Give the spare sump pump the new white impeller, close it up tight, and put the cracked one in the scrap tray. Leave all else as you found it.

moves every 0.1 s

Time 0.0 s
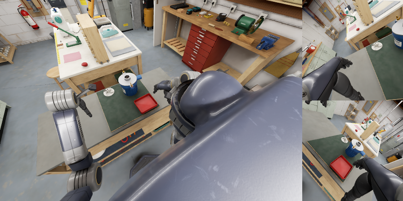C555 R515623346500600500428500570096t515488623i521606624m504606625r487607622l472604602e535631283 L408619324500600500572500430096t515512623i521394624m504394625r487393622l472396602e439618246 E454555

R500499498 L500499499
R500502498e500502500 L500502499
R500508499e500509500 L500508498e500509500
R500516499e500516500 L500516498e500517500
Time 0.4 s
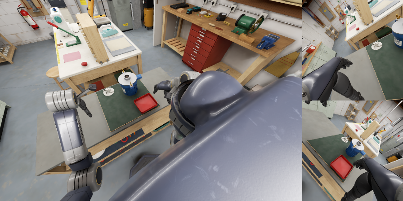C555 R515623346500600500428500570096t515488623i521606624m504606625r487607622l472604602e535630283 L408620324500600500572500430096t515512623i521394624m504394625r487393622l472396602e439617246 E454555

R500522498e497521498 L500522499e500521499
R500525498e494522496 L500525499e500523498
R500523499e497521497 L500523498e500522498
R500521499e499520499 L500521498e500521499
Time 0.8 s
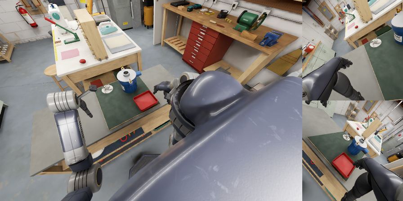C555 R515625346500600500428500570096t515488623i521606624m504606625r487607622l472604602e533630282 L408621324500600500572500430096t515512623i521394624m504394625r487393622l472396602e439618246 E454555

R501519499e501520501 L500519498e500520500
R500519498e501520501 L500519498e500520500
R500518498e502520502 L501518499e500520501
R500513499e509520507 L501513499e499518504
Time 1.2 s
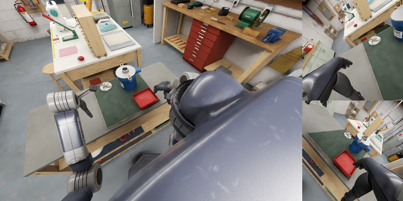C555 R515624346500600500428500570096t515488623i521606624m504606625r487607622l472604602e533630282 L409621324500600500572500430096t515512623i521394624m504394625r487393622l472396602e439618246 E454555

R500505499e509511507 L500505499
L500500499
hold
hold
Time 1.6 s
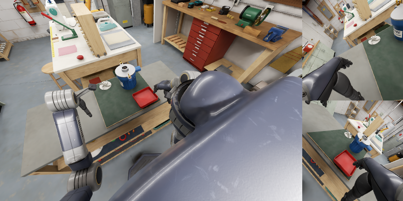C555 R515623346500600500428500570096t515488623i521606624m504606625r487607622l472604602e535631283 L408619324500600500572500430096t515512623i521394624m504394625r487393622l472396602e439618247 E454555

hold
hold
Li499500500m500507500r500502500
Li497500500m500533494r500520501l501508504
Li495500500m501555473r501551487l503537506
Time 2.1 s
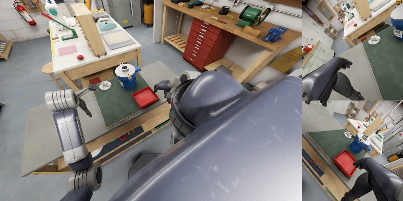C555 R515623346500600500428500570096t515488623i521606624m504606625r487607622l472604602e535631283 L408619324500600500572500430096t515512623i520394624m504406625r487399622l472397603e439618247 E454555

Li495500500m502550457r502562458l507561486
Lm502527461r502542447l506553460
Lr502515463l505526456
Lm500502493r501501486l501504474
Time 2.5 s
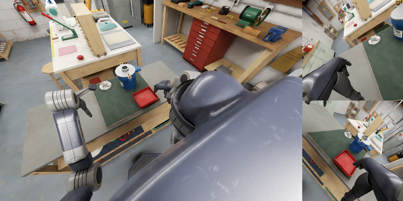C555 R515623346500600500428500570096t515488623i521606624m504606625r487607622l472604602e535631283 L408619324500600500572500430072t515512623i515395624m506456580r490460572l479462572e439618247 E454555

Lm500501494l500500492
Lr500500498l500500498
Lm500500497r500500498l500500498
Lr500500498
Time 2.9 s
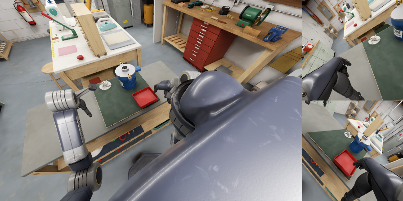C555 R515623346500600500428500570096t515488623i521606624m504606625r487607622l472604602e535631283 L408619324500600500572500430072t515512623i515395624m506456574r490460568l479461562e439618247 E454555

Ri499500500m500493500r500499500 Lr500500498l500500498
Ri497500500m500467494r500480501l501492504 Ll500500498
Ri495500500m501445473r501448487l503463506
Ri495500500m502449457r502438457l507439486
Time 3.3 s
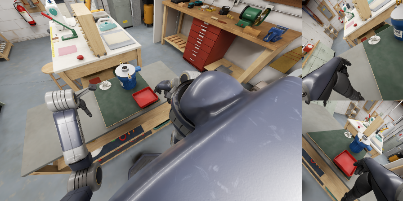C555 R515623346500600500428500570079t515488623i517605624m504560609r488567616l474579609e535631283 L408619324500600500572500430072t515512623i515395624m506456574r490460567l479461560e439618247 E454555

Rm502472461r502459447l506447460 Ll500500499
Rm501492478r502486461l505474456
Rm500498492r501498487l501496474
Rm500500495r500500498l500500492
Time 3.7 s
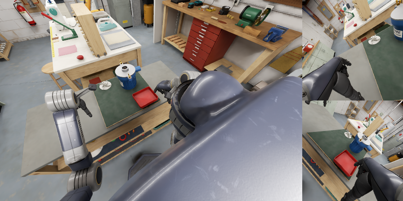C555 R515623346500600500428500570072t515488623i515605624m506543578r490539569l479539564e535631283 L408619324500600500572500430072t515512623i515395624m506456574r490460567l478461560e439618247 E454555

Rr500500498l500500498
Rr500501497l500500498
Rr500500498
Rr500500499l500500498
Rr500500499l500500498
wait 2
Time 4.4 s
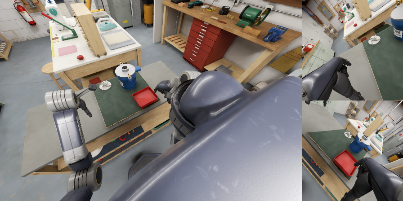C555 R515623346500600500428500570072t515488623i515605624m506544575r490540566l478539560e535631283 L408619324500600500572500430072t515512623i515395624m506456574r490460567l478461560e439618247 E454555

L499499499
L498498500501501500500
L495496502501504500500e492497501
L492493504501506500500e485495502
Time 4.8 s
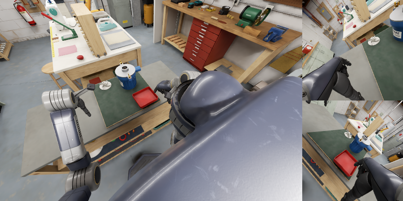C555 R515623346500600500428500570072t515488623i515605624m506544575r490540566l478539560e535631283 L407618325500600500569500427072t515512623i515395624m506456574r490460567l478461560e437618247 E454555

L488491505501508499500e481492503
L484489506501510499500e476490502
L480486505501511500500e471488500
L475485503501512501500e467487497
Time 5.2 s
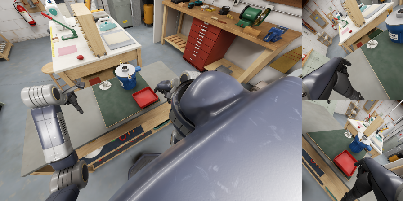C555 R515623346500600500428500570072t515488623i515605624m506544575r490540566l478539560e535631283 L399613328500600501557501418072t515512623i515395624m506456574r490460567l478461560e427614247 E454555

L471485500501513501500e463485493
L467485495501514501500e460483488
L463485490501514501500e459481483
L459487484500513501500e459480478
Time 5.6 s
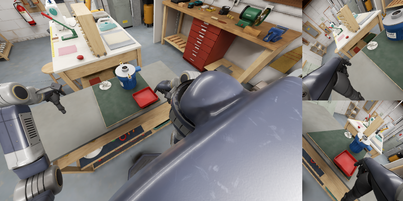C555 R515623346500600500428500570072t515488623i515605624m506544575r490540566l478539560e535631283 L384607326499600502539502408072t515512623i515395624m506456574r490460567l478461560e410606243 E454555

L458489478500511501500e460479473
L457490472499510501500e463478468
L457491468499509501500e466477465
L459493465499507500500e471478462
